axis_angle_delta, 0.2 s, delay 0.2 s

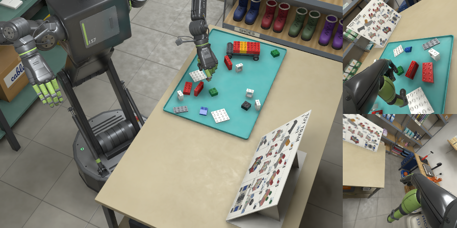R 368 -326 1263, 0 0 -100, 100 0 0, 96, tips 15 -12 123, 21 106 124, 4 106 125, -13 107 122, -28 104 102. L 345 352 885, -1 1 -100, -98 20 1, 33, tips 16 -14 109, 15 -80 110, 6 -44 74, -10 -40 66, -21 -39 60. Base. Camera 1391 -532 2323, -52 34 -78, 58 81 -3

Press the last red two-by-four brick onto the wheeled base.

right position: 0.0 0.0 0.0; thumb: 0.0 0.0 0.0
left position: -1.4 -5.7 -0.9; rotation: -0.01 -0.01 -1.00 26.3; gripper: 3.3; thumb: 0.0 0.0 0.0; index: 0.0 0.0 0.0; middle: 0.0 0.0 0.0; ring: 0.0 0.0 0.0; little: 0.0 0.0 0.0
base: 0.0 0.0 0.0
